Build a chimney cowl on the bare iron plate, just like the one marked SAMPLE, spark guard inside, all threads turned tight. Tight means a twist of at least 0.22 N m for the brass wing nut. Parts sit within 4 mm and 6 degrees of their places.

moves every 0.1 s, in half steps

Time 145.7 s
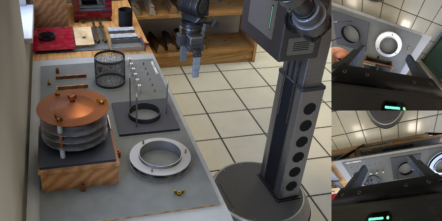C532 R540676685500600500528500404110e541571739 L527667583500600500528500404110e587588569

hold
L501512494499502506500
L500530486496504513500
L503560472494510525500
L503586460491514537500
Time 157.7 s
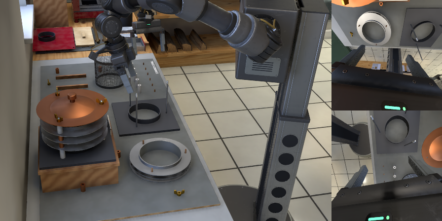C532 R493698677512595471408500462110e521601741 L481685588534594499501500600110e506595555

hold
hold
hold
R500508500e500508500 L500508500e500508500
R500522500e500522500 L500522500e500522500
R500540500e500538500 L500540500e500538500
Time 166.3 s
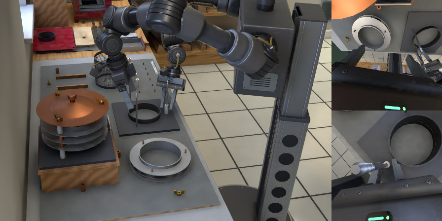C532 R511744645485587452405500530028e508652730 L480700588534594499501500600110e506610555

hold
hold
R505478515
R507460532
R503450551500504500500
R494454568500510498506
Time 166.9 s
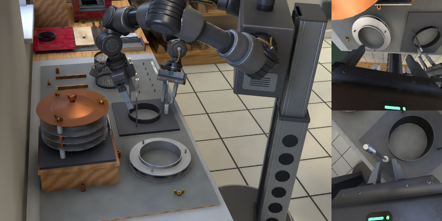C532 R512738650484587452405500531028e509646736 L480700588534594499501500600110e506610555

R476468591500520498500
R459482608500528500500e542476599
R449494619500532500500
R444498622500534500500
R444500622500534500500
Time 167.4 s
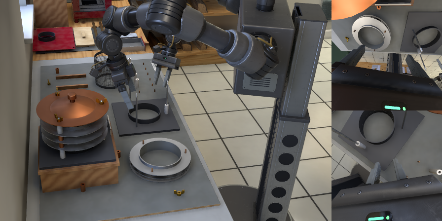C532 R502733677474587457414500552034e520642761 L480700588534594499501500600110e506610555

R444500622500536500500e560500586
R444500624500536500500e561498578
R442498622500536500500
R444500624502536500500
R444500622502536500500e555520556
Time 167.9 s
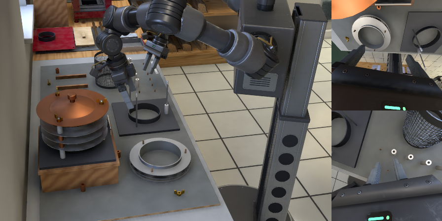C532 R488733708463587467434500575034e536642780 L481700588534594499501500600110e506610555

R442500622500536500500e552522550
R442500624500536500500
R444500624502536500500
R444498622502536500500
R444500620500534502500
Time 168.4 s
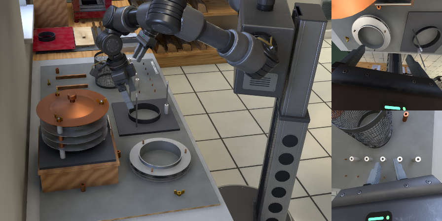C532 R474733738455587480461500592034e547646790 L481700588534594499501500600110e506610555

R448506611500532502500
R461520583502524500500
R475530550502516500500e492514497
R490524521e494508497
hold
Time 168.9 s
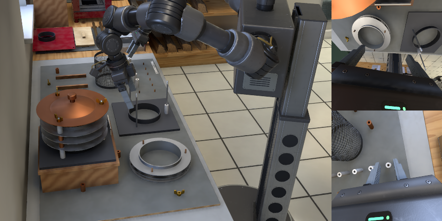C532 R465738757452587489478500597034e548649791 L480700588534594499501500600110e506610555

hold
hold
R500500500
R500510500
R500524500
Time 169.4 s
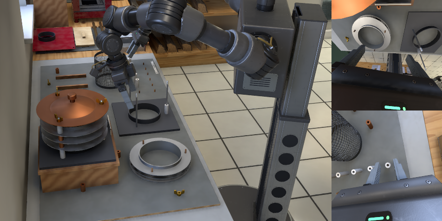C532 R465739757451587489478500597034e548650791 L481700588534594499501500600110e507610555

R502536500
R502540500
R502532500
hold
R502504500500500500466
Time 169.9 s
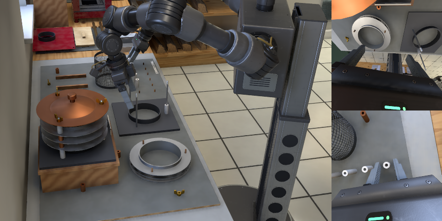C532 R466746757451587489478500597034e546654791 L480700588534594499501500600110e507610555

hold
hold
R500500500
hold
hold
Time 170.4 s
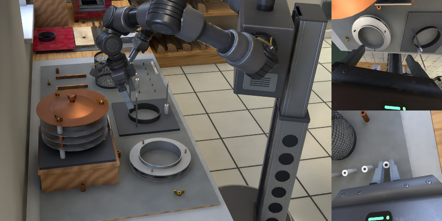C532 R466746757451587489478500597015e546654791 L481700588534594499501500600110e507610555

R500490500
R500470500
R500442490
R503418472
R507400450e496440489
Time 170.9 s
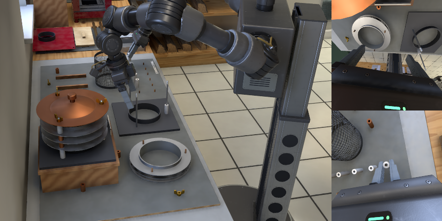C532 R466737755451587489478500597015e548649791 L480700588534594499501501600110e506610555

R508394432e487432480
R509394416e479430470
R510402406e472430461
R510410396e466430451
R511422390e458434440
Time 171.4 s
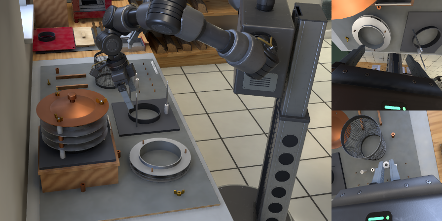C532 R468712734451586489478500597015e543632784 L481700588534594499501501600110e506610555

R513434380e452440429
R514448375e447444418
R513462368e443452407
R513478368e443460399
R515488367e444468389
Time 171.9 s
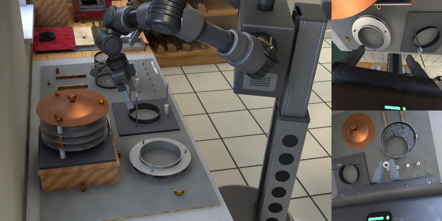C532 R471700703451587489478500597015e530619762 L481700588534594499501500600110e506610555

R516496365e448474381
R516498365e453480376
R513500366e461486373
R514502375
R512508395
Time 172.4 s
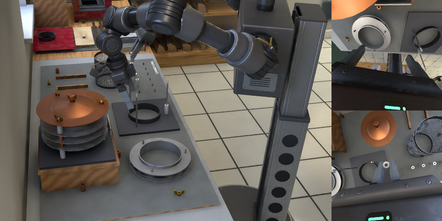C532 R475699670452587489478500597015e519614732 L481700588534594499501500600110e506610555

R510516422
R506526452
R502524478
R501514494
hold
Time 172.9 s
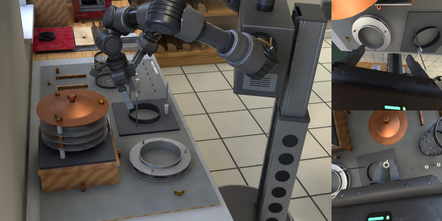C532 R476704658451587489478500597015e515617720 L480700588534594499501500600110e507610555

R502500500
hold
R498500500
R486502498
R479504494
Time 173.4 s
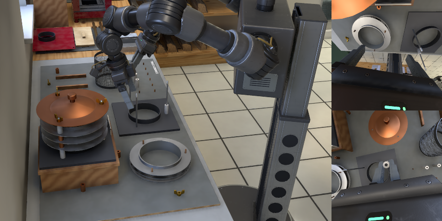C532 R475704657452587489478500597015e515618720 L481700588534594499501500600110e507610555

R483504495
R492502499
R498506500
R502512500
R502512500
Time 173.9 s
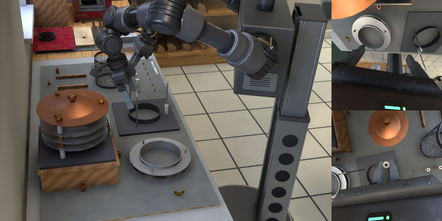C532 R473707657451587489478500597015e514620719 L481700588534594499501500600110e507610555

hold
R500500500
hold
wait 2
R500522500
R500548500
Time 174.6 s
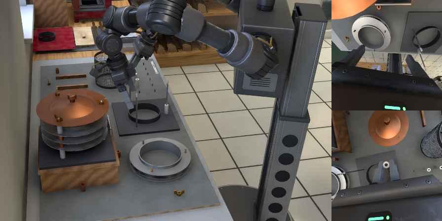C532 R473708657451587489478500597015e514621719 L481700588534594499501500600110e507610555

R500572500e482546489
R502592502e478560486
R502598500e478568486
R502594500e481568493
R502588500
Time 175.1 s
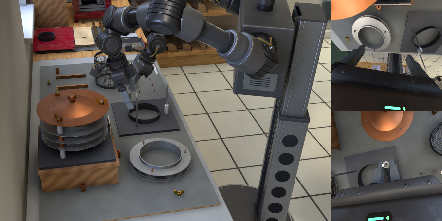C532 R473729657451586489478500597015e509636716 L480700588534594499501500600110e506610555

R502582500
R502566500
R502548500
R502526500
R502510500500500500513
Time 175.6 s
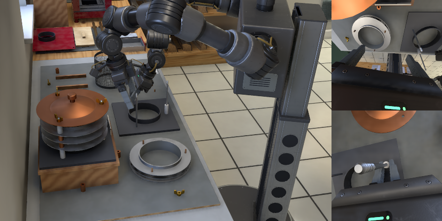C532 R473744657451586489478500597015e506647715 L480700588534594499501500600110e507610555

hold
hold
hold
hold
hold
R514480502
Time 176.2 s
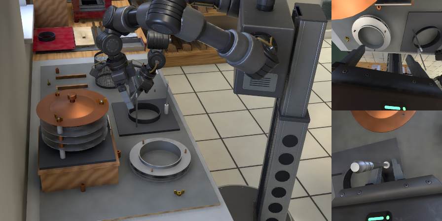C532 R473744657451587489478500597028e506648715 L481700588534594499501500600110e507610555

R527462509
R532452526
R530454548500500500506
R514468580e515462578
R497482607
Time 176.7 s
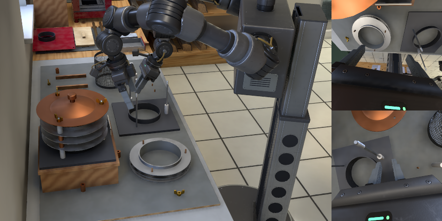C532 R479734666451586489477500597028e509639724 L481700588534594499501500600110e507610555

R486494625
R483500631
R481500631
R481500631e557504626
R481500629
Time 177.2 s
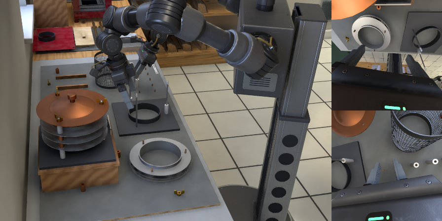C532 R475733698451586489477500597034e519639757 L481700588534594499501500600110e507610555

R481498631
R481498631
R481500629
R482504627e573530582
R484508617
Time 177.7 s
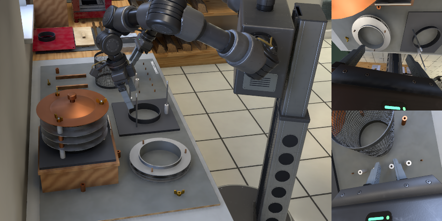C532 R470734730451586489477500597034e537643782 L481700588534594499501500600110e507610555

R487520587
R491530553
R496522522
R499510506
hold
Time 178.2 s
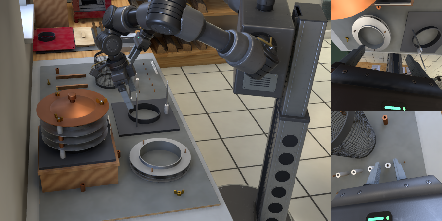C532 R468738743451587489477500597034e543648788 L480700588534594499501500600110e507610555

hold
hold
R500516500 L503508496500514502460
R502532500 L504520490501530506460
R502542502 L507530485503544509460
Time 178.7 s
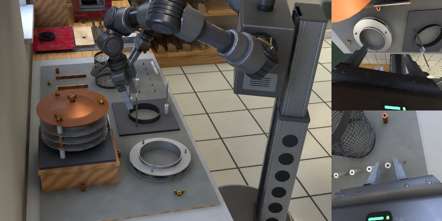C532 R469741743451587489477500597034e542650787 L481702587533594496511500599092e506610555

R502538502 L507534483502552511460e498512486
R502524500 L509536481504556511460e497516481
R502508498500500500466 L509538481504558511461e498520475
L509538481506560509500
R500496500 L509538481506558509500e502524468
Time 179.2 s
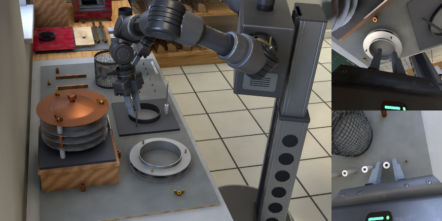C532 R469746743451587489477500597021e542653787 L483711583520597487556500583024e506614551

R500478500 L509538481508558510500e503528460
R501458494 L509538481509558508500e503530462
R504440466500496500500 L507538481509558508500e505528460
R509434435500492500500 L509538481509558506500e506540452
R511440402500488500500 L509538481511558504500
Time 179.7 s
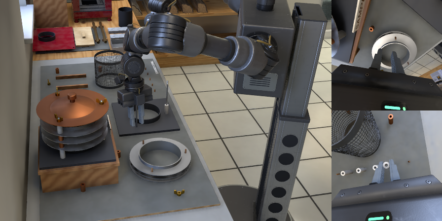C532 R470736737451586487475500597015e541647786 L485721578506599487589500545024e507622541

R515450383500486498500 L508540479511558504500e513546448
R516458373500486498500e442460435 L507540481512558502500e516548446
R516462373500484500500e442460427 L509540481512556502500
R517462371500484500500 L509540481512556500500e518544454
R519460371500484500500 L509544483510554500500e516554456
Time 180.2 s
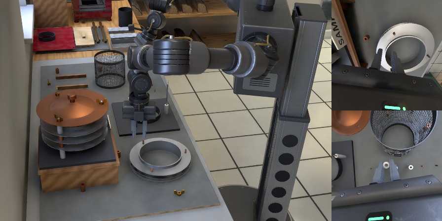C532 R473725706454587482463500593015e528637770 L487731573500600496600500496024e511633528

R519460371500484500500 L506548487508540499500e509552469
R517460371500484500500 L504546490504526499500e503540482
R516462373500484500500 L501530496502512500500e499522496
R516460373498484500500
R518462373498484500500
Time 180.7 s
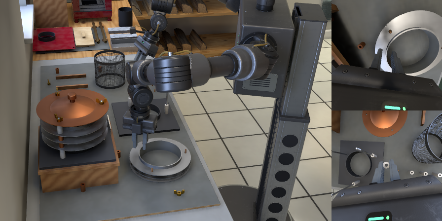C532 R477715674457587475451500587015e517628746 L488740571500600500597500476024e512641524

R518462373500484500500 L502498500
R517460371500484500500
R517460371500484500500e493470391
R516460373500484500500e501468392
R518462375500484502500
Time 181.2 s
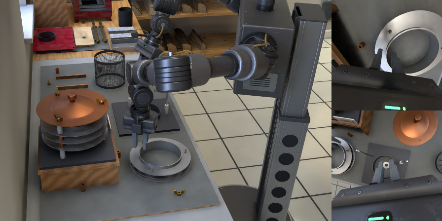C532 R482706642461587470439500579015e514621719 L488740571500600500597500476024e512641524

R516468387498486502500
R513480405498488500500
R507500434498492500500
R505518462
R503518484500498502500
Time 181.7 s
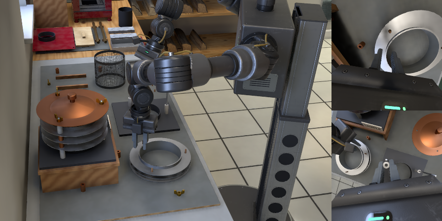C532 R484703621463587466432500574015e514621702 L488740571500600500597500476024e512641524

hold
hold
hold
hold
R495502495
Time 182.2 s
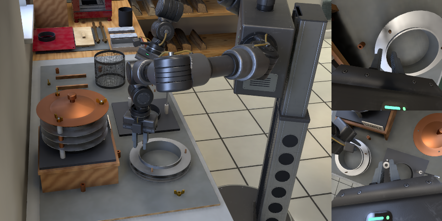C532 R484704620463586466432500573015e514622701 L488740571500600500597500476024e512641524

R490502490
R486504487
R488504490
R491502494
R498502498
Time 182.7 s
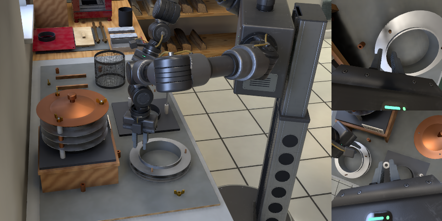C532 R482705618463586466432500573015e514623699 L488740571500600500597500476024e512641524

R500506500
R502512500
R500510500
hold
hold
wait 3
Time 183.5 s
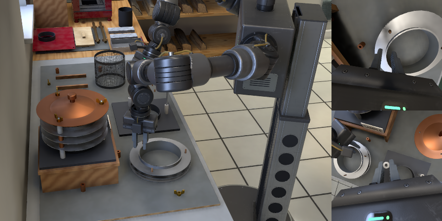C532 R482707618463586466432500573015e513624698 L488740571500600500597500476024e512641524

R500522502
R500548502
R500572500
R500586500
R502592500e486560487
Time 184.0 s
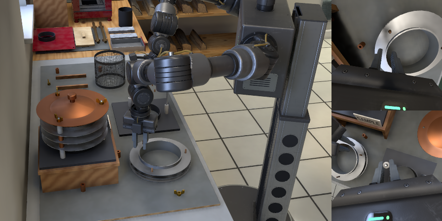C532 R482720618463587466432500573015e510633697 L488740571500600500597500476024e512641524

R502590500
R502588500
R500584502
R500568502
R500546500
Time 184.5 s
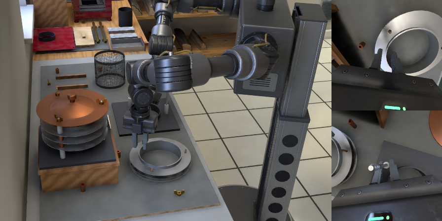C532 R482741618463587466432500573015e508649695 L488740571500600500597500476024e512641524

R502522500
R502508500500500500513
hold
hold
hold
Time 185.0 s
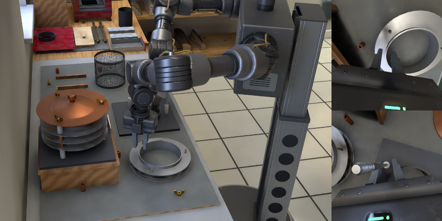C532 R482744618463587466432500573028e508651694 L488740571500600500597500476024e512641524

hold
hold
R510480510 L500512500e498518498
R521460522 L500524502e497532495
R523442532 L502530500e496534497
R515434539500498500506 L502526502
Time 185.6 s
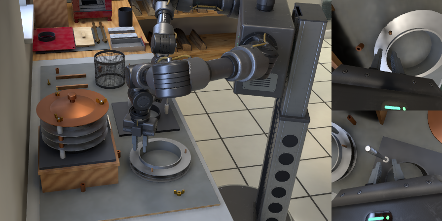C532 R485737621463586466432500573028e508645698 L488743571500600500597500476024e511646524

R501422551e506430556 L502516502
R485408564500496498500 L500506502500500500476
R473402570500496498500
R464398575500496498500 L500504500
R462400577500496500500 L502492498
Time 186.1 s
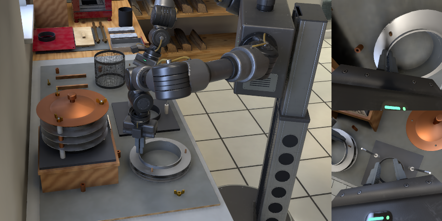C532 R481715637464586465430500571034e511628716 L488745572500600500597500476003e511647524

R460402578500494500500 L502480498
R457408584500494500500e536446585 L500464500
R455416594500494500500e538452584 L502452502
R451428603500494500500 L501430504
R451442607500492498500 L500410510
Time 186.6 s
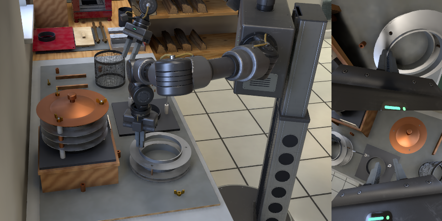C532 R470693659466586463426500568034e520615738 L488736572499600500597501476003e513641522

R446456610500492500500 L494396532
R443470614500492500500 L490392559e489412551
R442484620500494500500 L487394585e478404577
R442492622500494500500 L484402601e472416589
R442496622500492500500 L482420615499500496500e464438599
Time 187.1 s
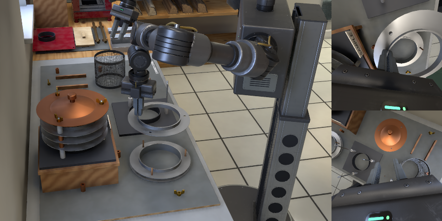C532 R456686688469586461422500563034e526616755 L485711587499600500597501476003e511622535

R443500618502492500500 L481442621e466440614
R443502616502494500500 L480466626e468450624
R443504618500494500500 L479482632e467468630
R443512618500492500500 L480494639500502498500e467490632
R445526614500492502500 L480498635e471502629
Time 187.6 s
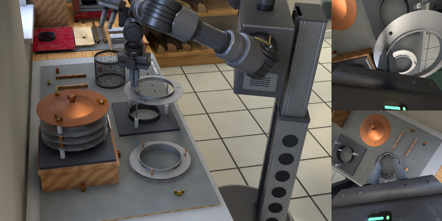C532 R442687717472587459418501557034e526621758 L480703619501600499597499476003e502613565

R450552601502494502500 L481502622e479508620
R456578588502496500500 L484506605501500496500e488512605
R468602565502496500500 L490518569
R478616543 L494528535
R488628520 L498522510
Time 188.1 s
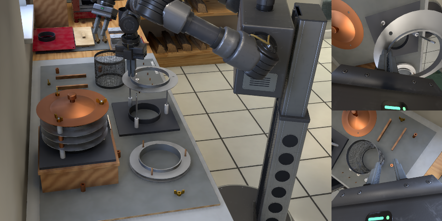C532 R432707738474587458415500553034e518637754 L476706642502600499597498476003e498616587

R495630505 L502508500
R500628500 L502498498
R502618498
R500594498
R500568498
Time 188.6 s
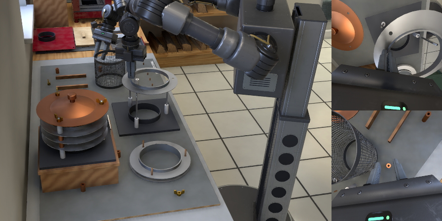C532 R431737738474587458415500553034e515658753 L476708642502600500597498476003e498617588

R500536500
hold
hold
hold
L502498500499500496500
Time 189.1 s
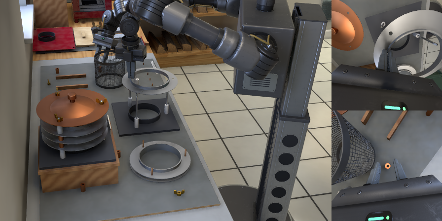C532 R431742738473587458416500554034e514661752 L476708642502600500597498476003e498617588

hold
hold
L502496498
hold
hold
R502498500 L504496499
